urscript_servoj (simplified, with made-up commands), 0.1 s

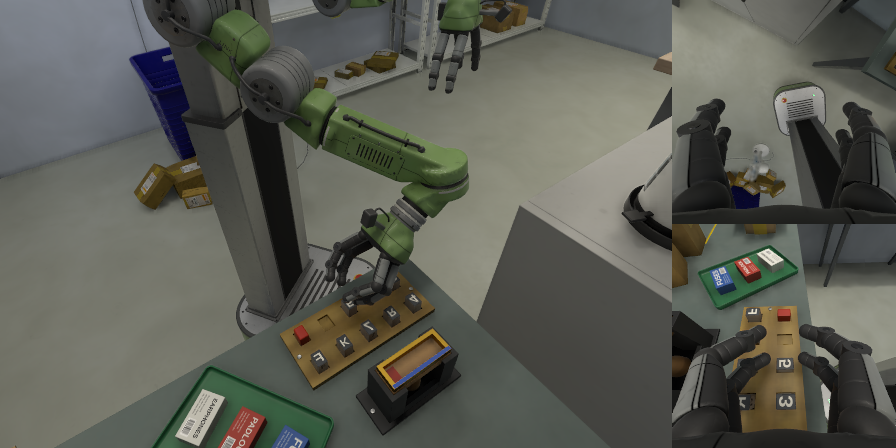R joints -3 -30 67 37 88 135 -13, 296 -345 865, -44 -65 -61, -83 56 0, 35, tips 18 -27 146, 18 25 145, -18 25 145, -18 -25 145. L joints -8 -55 89 85 118 155 -158, 360 140 1049, 5 -7 -100, -20 -98 6, 126, tips 18 74 147, 18 -74 147, -18 -74 147, -18 74 147. Torso joints 813. Base. Camera 464 -723 1416, -31 65 -69, 92 39 -5
right: servoj([-0.0515, -0.5286, 1.1695, 0.6390, 1.5429, 2.3592, -0.2347])
right: rq_move(184)
right: set_thumb([0.018, -0.027, 0.146])
right: set_index([0.018, 0.025, 0.145])
right: set_middle([-0.018, 0.025, 0.145])
right: set_ring([-0.018, -0.025, 0.145])
left: servoj([-0.1473, -0.9624, 1.5544, 1.4841, 2.0515, 2.7125, -2.7520])
left: rq_move(0)
left: set_thumb([0.018, 0.074, 0.147])
left: set_index([0.018, -0.074, 0.147])
left: set_middle([-0.018, -0.074, 0.147])
left: set_ring([-0.018, 0.074, 0.147])
set_torso([0.813])
set_base([0.000, 0.000, 0.0000])

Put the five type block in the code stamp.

right: servoj([-0.0523, -0.4924, 1.1011, 0.6457, 1.5828, 2.3131, -0.1844])
right: rq_move(160)
right: set_thumb([0.018, -0.032, 0.146])
right: set_index([0.018, 0.032, 0.146])
right: set_middle([-0.018, 0.032, 0.146])
right: set_ring([-0.018, -0.032, 0.146])
set_base([0.000, 0.000, 0.0002])
